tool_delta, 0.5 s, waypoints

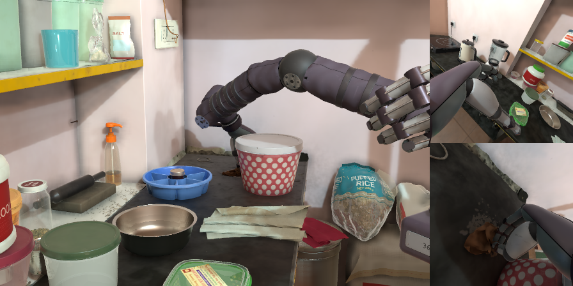R 96 424 1426, 15 96 -25, 61 11 78, 0, tips 16 27 139, 21 39 139, 5 38 139, -13 42 136, -28 45 121. L 205 74 482, -55 54 64, 77 4 63, 114, tips 15 24 137, 21 -109 141, 4 -109 141, -13 -110 136, -28 -111 118. Camera 439, 0 23 97, 100 0 0

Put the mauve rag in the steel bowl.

R520456500500500500500t504535486i497482490m500492496 L500500500500500500500
